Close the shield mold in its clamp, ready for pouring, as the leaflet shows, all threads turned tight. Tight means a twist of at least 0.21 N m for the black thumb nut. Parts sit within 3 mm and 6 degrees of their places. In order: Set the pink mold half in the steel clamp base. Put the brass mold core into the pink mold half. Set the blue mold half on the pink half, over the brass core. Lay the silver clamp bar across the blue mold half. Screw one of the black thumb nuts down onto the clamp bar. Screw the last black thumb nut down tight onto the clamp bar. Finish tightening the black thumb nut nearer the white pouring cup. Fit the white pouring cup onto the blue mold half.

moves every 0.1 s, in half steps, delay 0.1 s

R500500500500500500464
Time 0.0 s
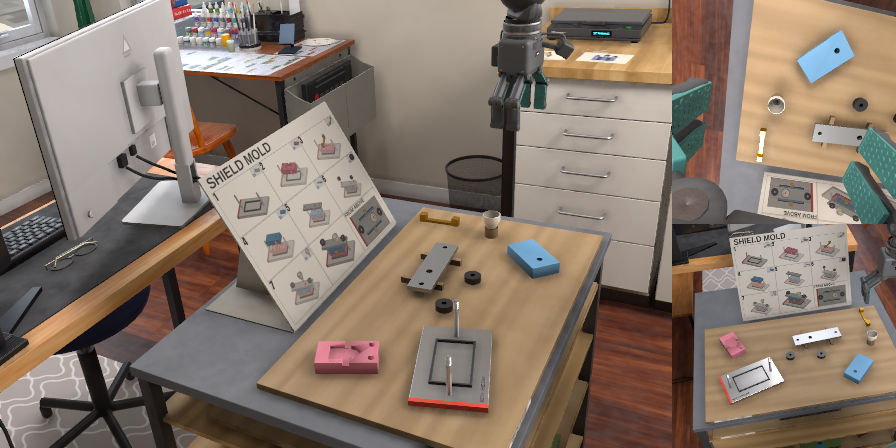C527 R576608550499600500442500418112e688513573

R487502487500498500500
R469508467500496500500
R447516445500492500500e436502476
R431524427500488500500e414508470
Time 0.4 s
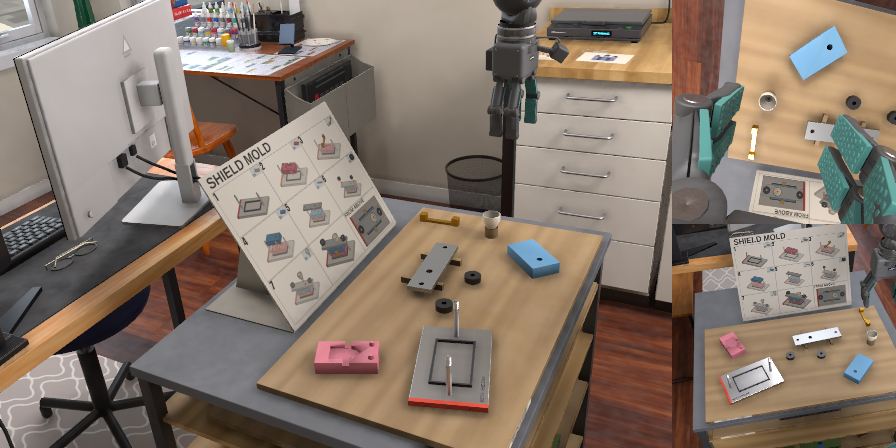C527 R571609546499600500444500417076e684513571

R419528418500486500500e403512463
R416530412500486500500e398516456
R414530410500486502500e400520452
R414530410500484502500e402524451
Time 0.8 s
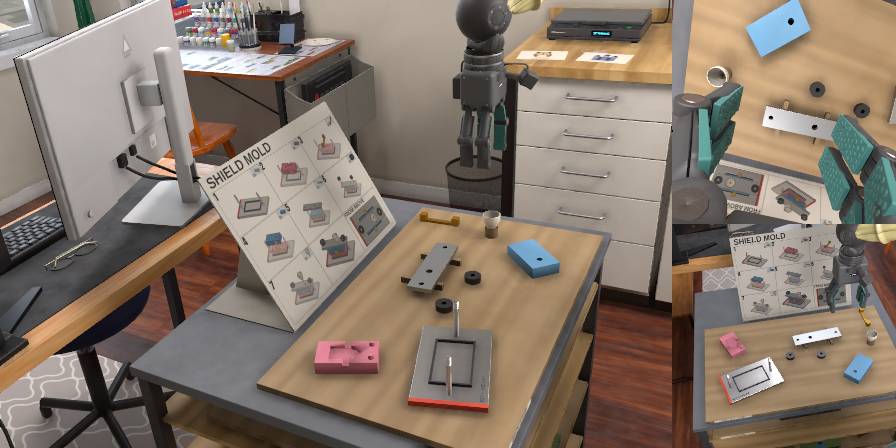C527 R554615528500600500453500412076e664515563

R414532412500484502500e402530451
R414534412500486502500e404534449
R416536412498486502500
R416536414498486502500
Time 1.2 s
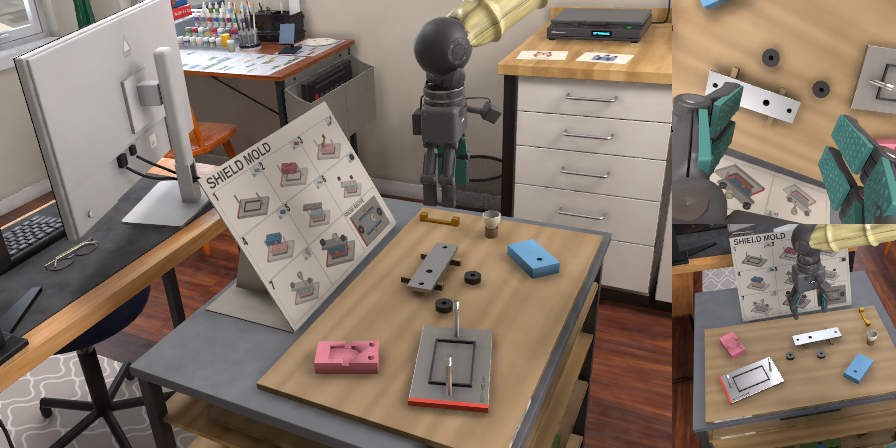C527 R535622509500600500463500407076e642522552

R416538414500486502500e411550439
R416540412500484502500e413556440
R416544414500484502500e418562436
R417546416500486502500e422564434
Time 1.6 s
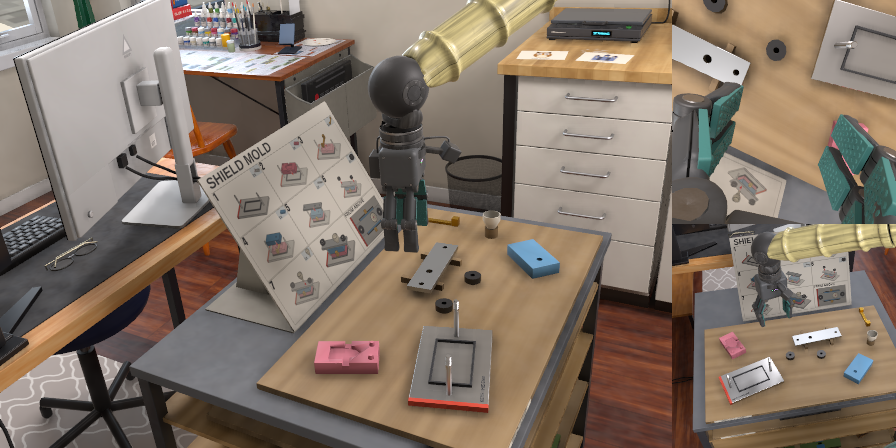C527 R517631490501600500474500404076e622532539

R419550416500486502500e424570433
R421556420500486502500e428576431
R430560431500486502500
R441560442500488504500e445582461
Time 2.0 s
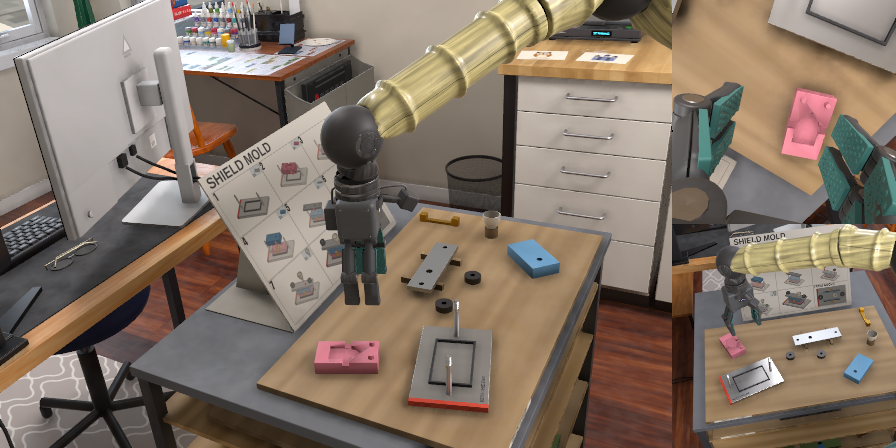C527 R501640474501600500482500402076e605548524

R460554460500492504500e459572486
R478548480500494502500e474556502
R491530493500496502500e485534509
R498512498
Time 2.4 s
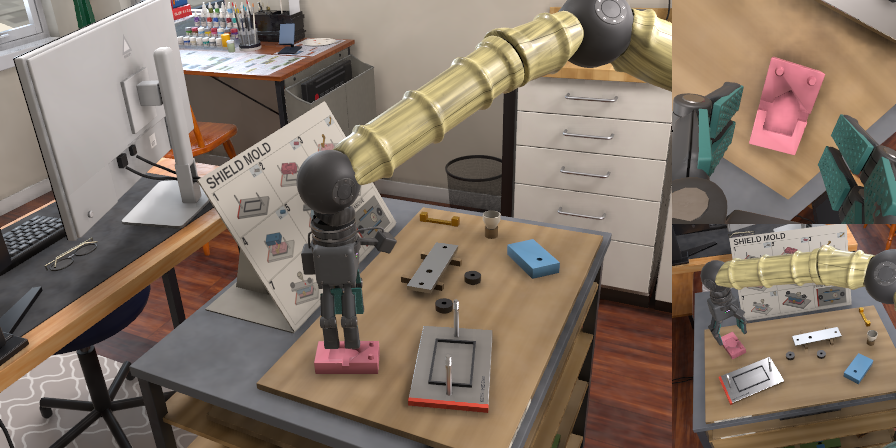C527 R492653465501600500490500401076e595564518

R500502502
hold
hold
R500508502
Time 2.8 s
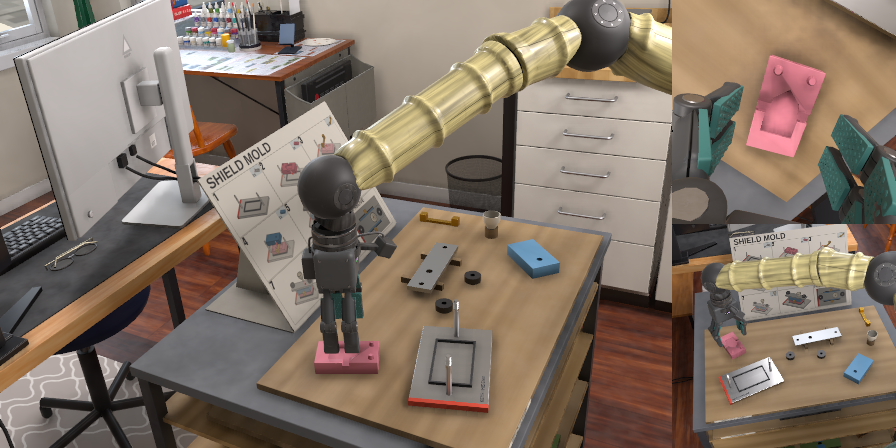C527 R492654465500600500490500400076e595566519

R500524502
R500538500500502502500
R500542500
R502534500500500500500
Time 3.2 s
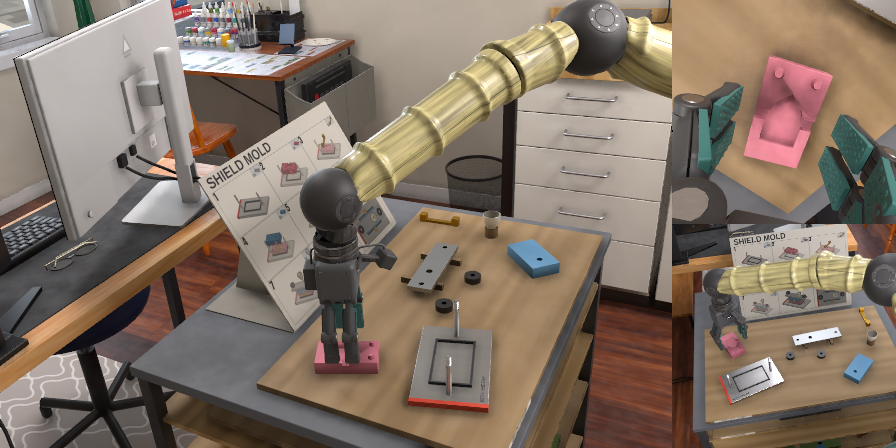C527 R492660465499600500489500401076e594567519

R502524500
R500512500
hold
hold
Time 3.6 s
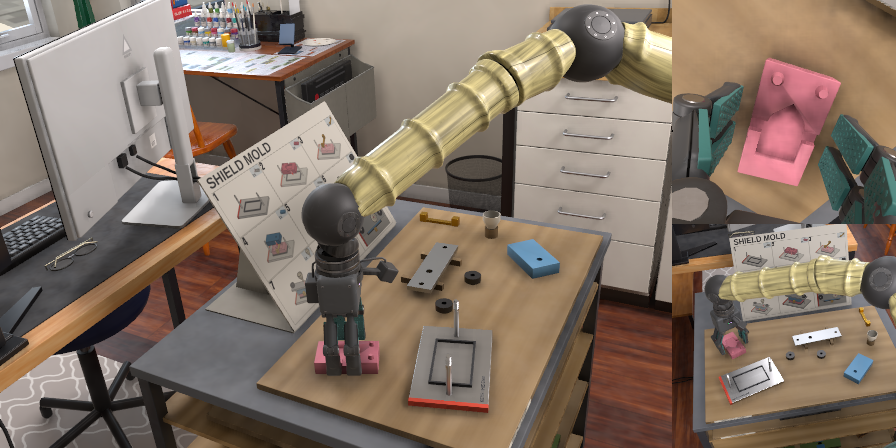C527 R492665465499600500490500401076e593570519

hold
R500500500500500500471
hold
hold
hold
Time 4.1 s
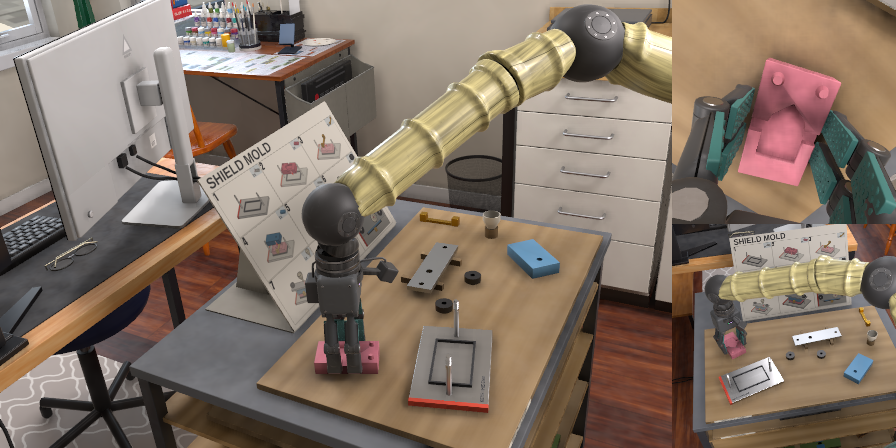C527 R492664465499600500490500401053e593570519

hold
R504490498500506500500
R512474497500514500496
R531462495500536500500e522454506
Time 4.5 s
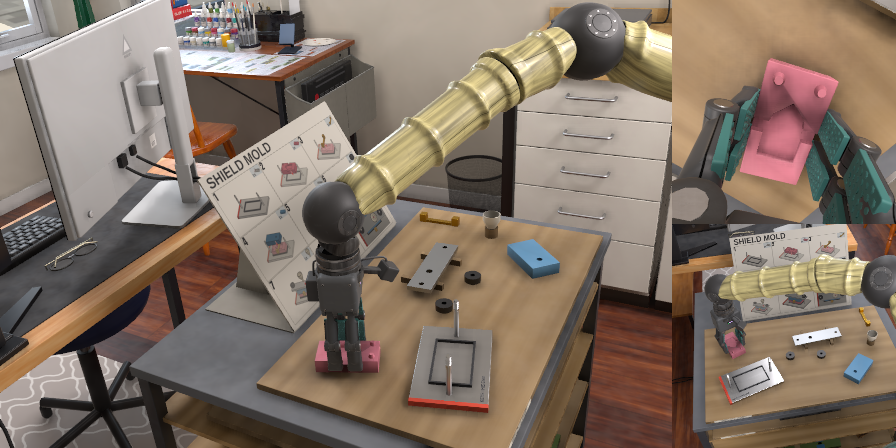C527 R492663465499600500486500401051e593569519

R553464491500566500500e532434503
R563472488500582500500e539422492
R566480486498582500500e537432495
R566484486498580498500e534446505
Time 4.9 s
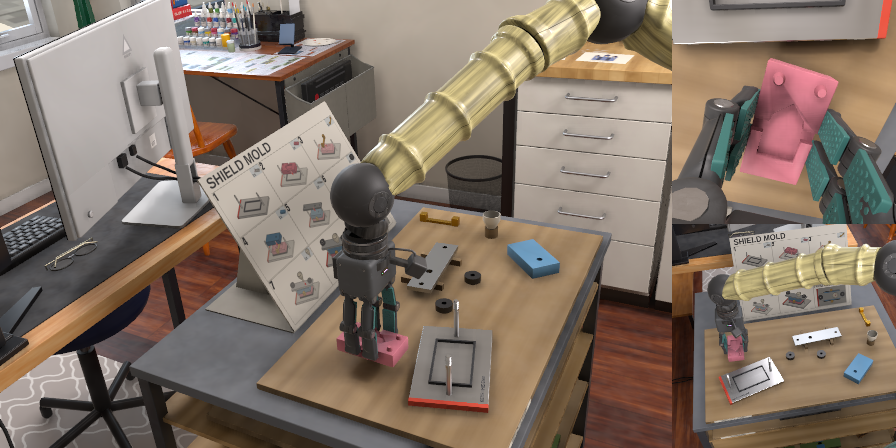C527 R504656463498600500441499419051e600555518

R565488488498580498500e535444493
R565492488500580498500e533448491
R566494486500580498500e533452493
R565498488500580498500e531458495
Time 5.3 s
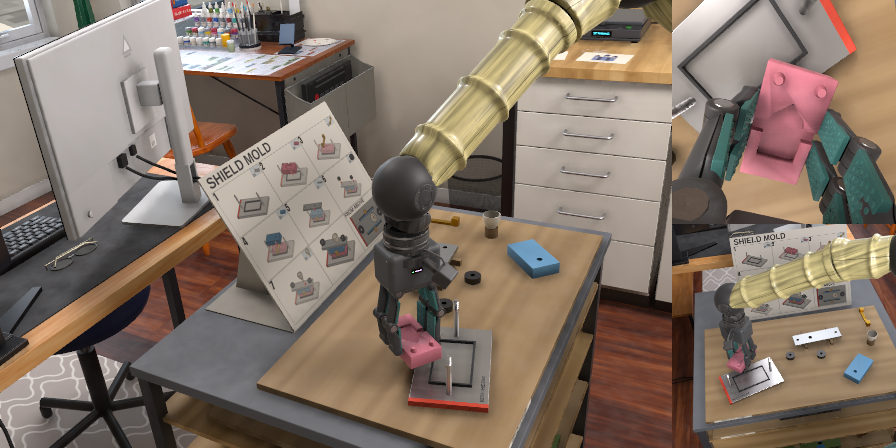C527 R518655460499600500406499467051e607543517

R561502488500574500500e528464497
R551508489500560500500e520476500
R537512493498544498500e507492509
R518508498498524498500e501502512
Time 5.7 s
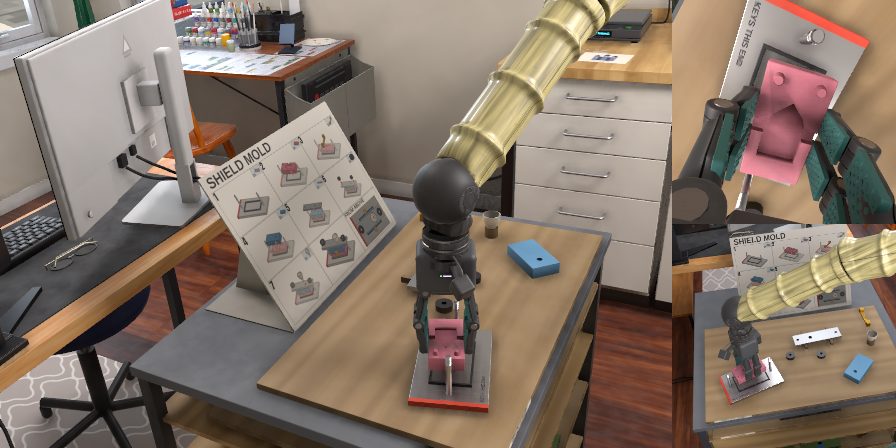C527 R529655457498600500401498513051e613535516

Re499504508
hold
hold
R500508500506498501500e495502489
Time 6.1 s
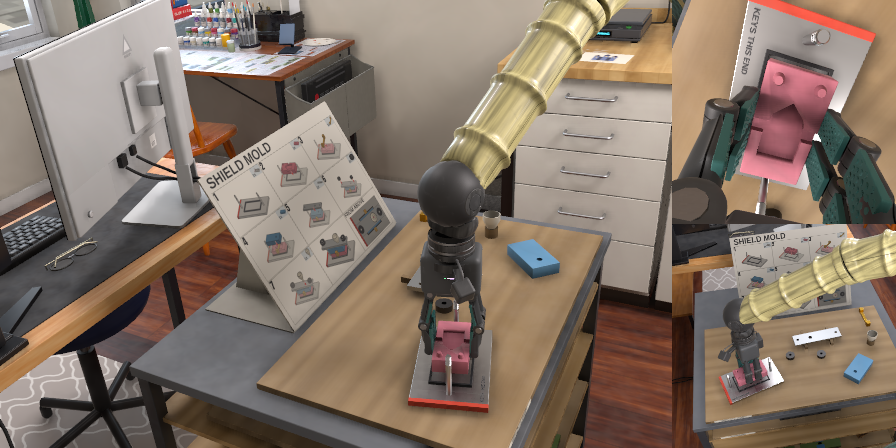C527 R531656457499600500403499523051e614535518

R500516500510498501500e490508483
R500518498510500501500e487512491
R500516498506500501500e488516499
R500508498e492510501
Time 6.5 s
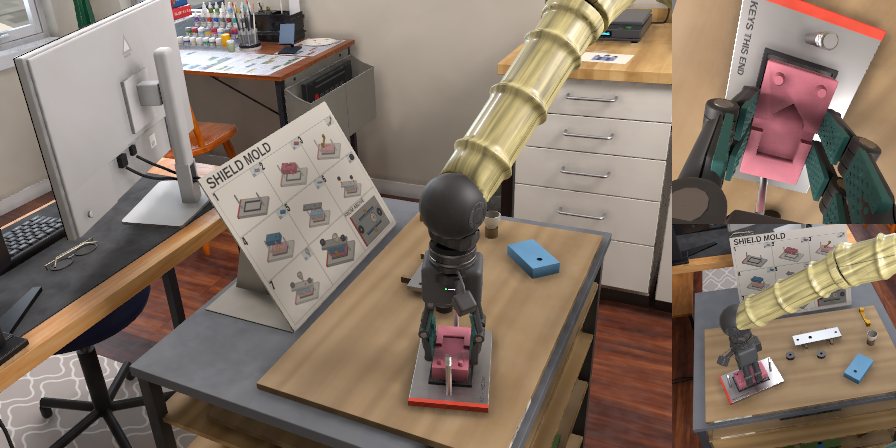C527 R531660457499600505403498523051e612537516

R501504494
R500502496498500500500
R500504500494500501500
R502506502492500501500
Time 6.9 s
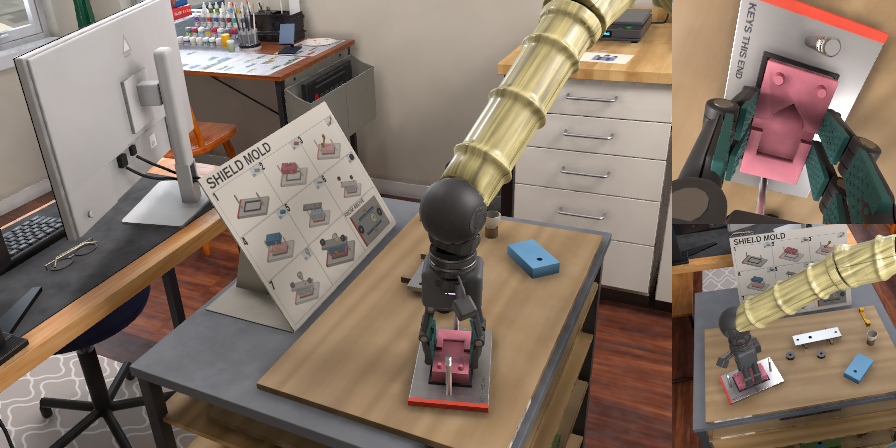C527 R531661456499600505403498523051e611538516

R502506502494500501500
R500504500498500502500
hold
hold
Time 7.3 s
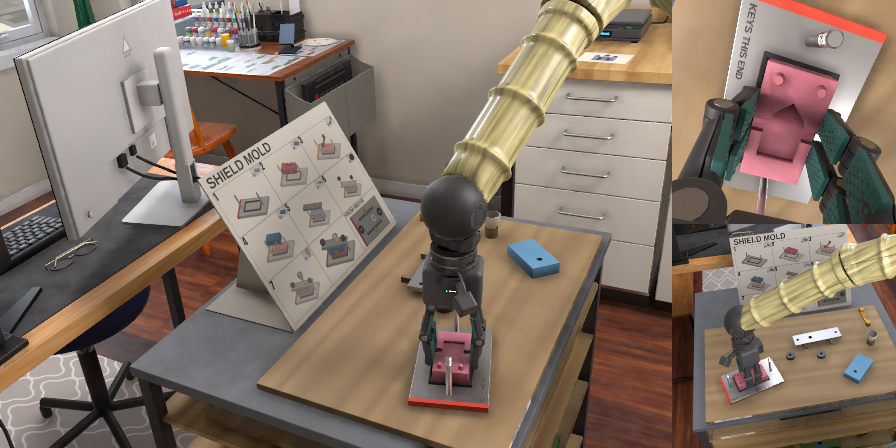C527 R531661457498600500403498523051e611539520

R500502500500500500540
R500502500500500500540
R500500500500500500540
R500492502500500502527
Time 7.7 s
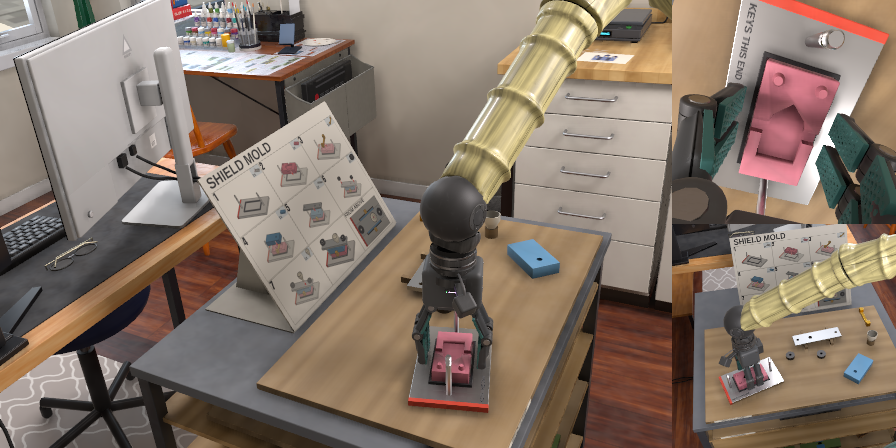C527 R531662457498600500403498523084e611539520

R501472514
R503454532500502500500e523480532
R507448571500504500500e535476559
R512456610500506498500e545474579
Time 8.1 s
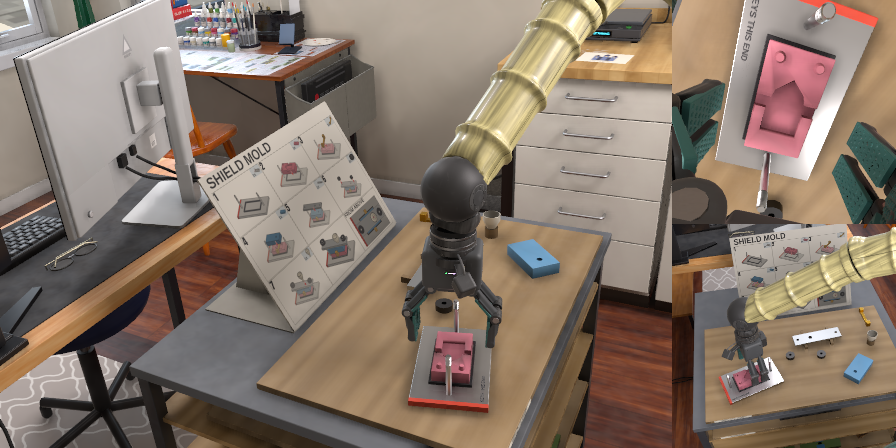C527 R532655462498600500403498524098e614536523

R514468630500508498500e550480587
R514478634500510500500e550486587
R513486636500510498500e548492585
R513488638500508498500e547496581
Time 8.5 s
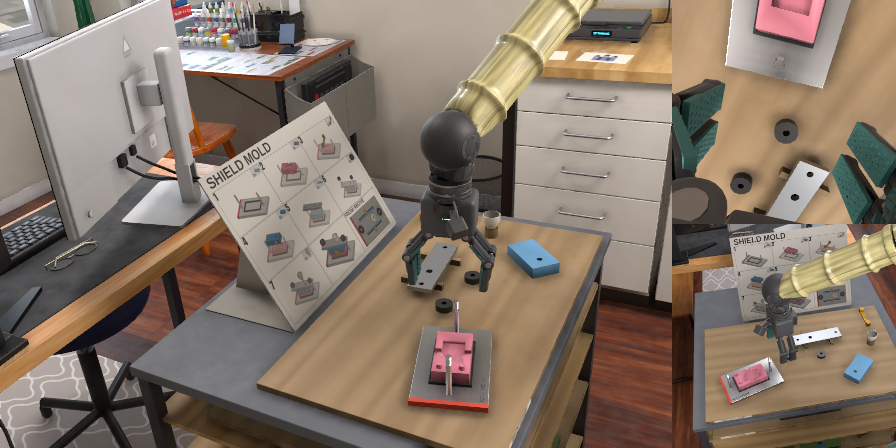C527 R535648489498600500405498530098e624532541

R513494638500508498500e547502577
R513498638502508500500e545506575
R513500636502508500500e544508570
R513502636500508498500e542512566
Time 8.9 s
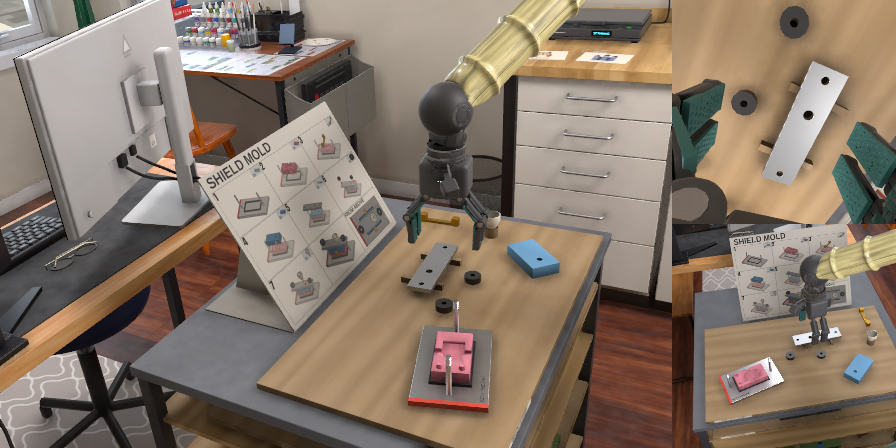C527 R538647520498600500406498535098e635532559

R513506638500508498500e540516564
R511510638502508500500e540520562
R513512636502508500500e537522560
R514516632502508498500e533526555
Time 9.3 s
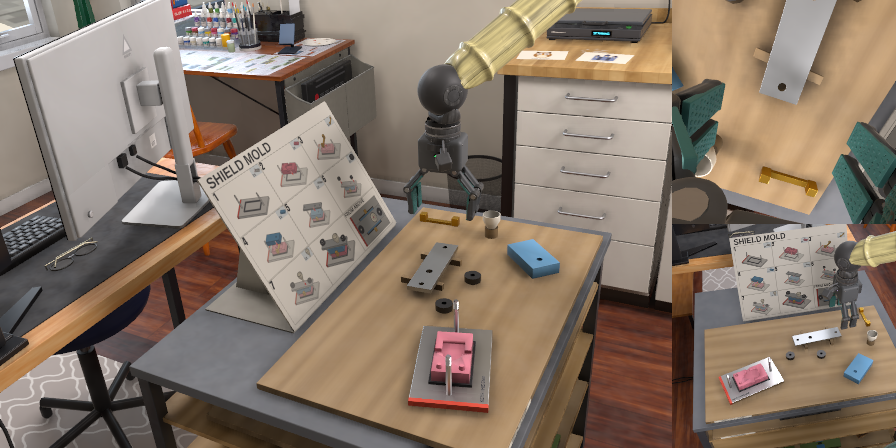C527 R541649550499600500409499541098e644535574

R511518622502508500500e528526549
R508524603500506500500e520528540
R507526575502504500500e510522527
R504526547502504500500e502518516
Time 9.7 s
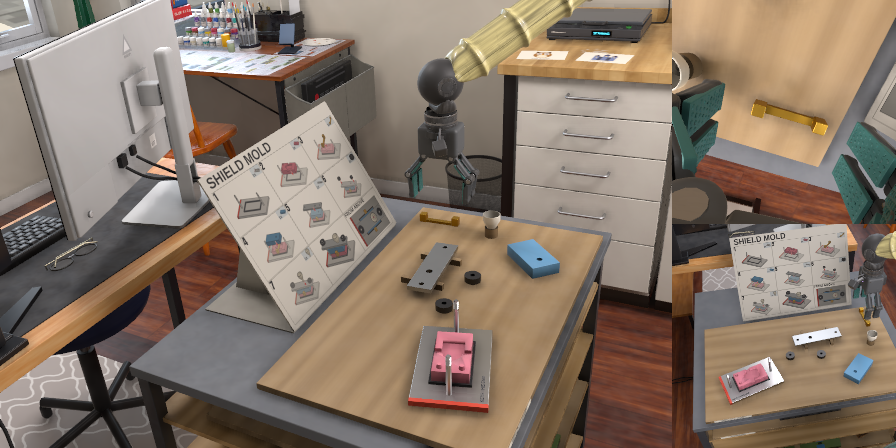C527 R543653573499600499411499545098e651542585

R502516520
hold
hold
hold
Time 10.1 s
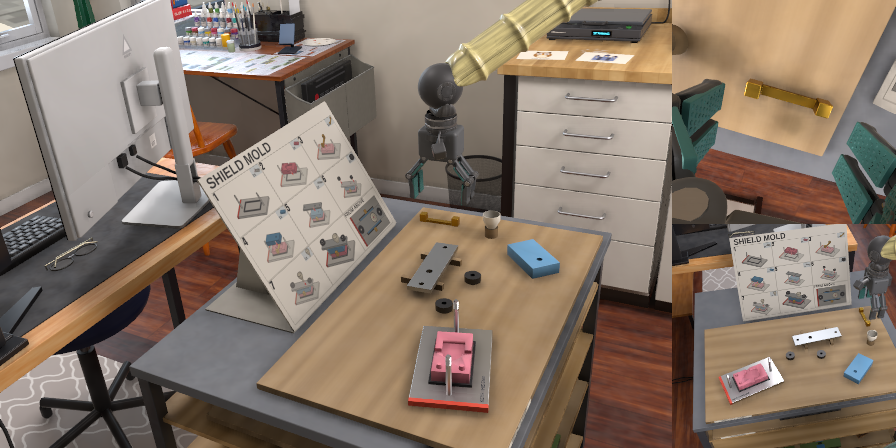C527 R544657579499600500412499547098e651544588

hold
hold
R498522500
R498544502500498498500
R498546502e483522506
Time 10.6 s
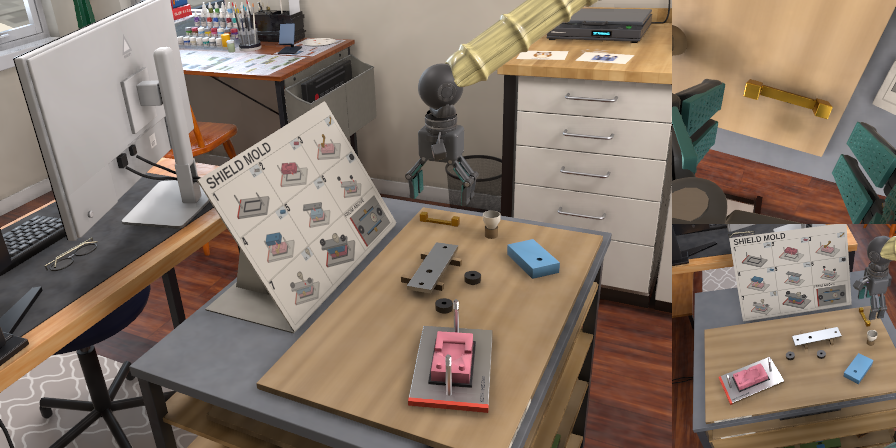C527 R544658579499600500412499547098e651545588

R500534500e491516507
R502522498
R500512498
hold
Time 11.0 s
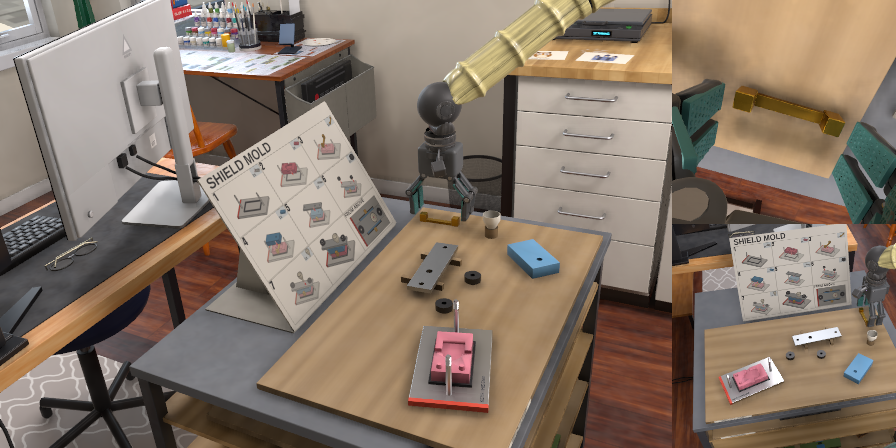C527 R544666579500600500411500546098e648548589

R500500500
R500500500
hold
R500500500500500500481
hold
